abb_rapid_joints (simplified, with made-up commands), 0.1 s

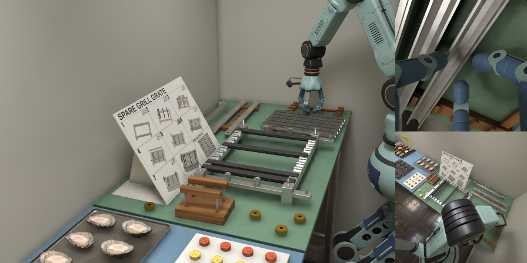R joints 52 17 120 16 40 45, 241 -309 46, 1 5 -100, -33 -94 -6, 30, tips 0 -25 145, 19 11 144, -19 11 144. Torso joints 230. Base. Camera 424 1450 664, 15 -91 -38, -99 -15 -4
MoveAbsJ [51.5,17.5,119.7,16.1,39.8,45.5], v10, fine, tool0;
g_MoveTo 29.5;
Set_thumb [0.0,-24.6,145.1];
Set_index [18.8,11.0,144.4];
Set_middle [-18.9,11.1,144.1];
Set_torso [230.4];
Set_base [0.0,0.0,0.0];

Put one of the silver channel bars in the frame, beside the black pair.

MoveAbsJ [51.5,18.0,119.9,16.4,38.9,45.1], v40, fine, tool0;
g_MoveTo 39.8;
Set_thumb [0.0,-27.8,146.4];
Set_index [24.0,14.0,146.5];
Set_middle [-24.3,14.1,146.2];
Set_base [0.1,0.0,0.0];
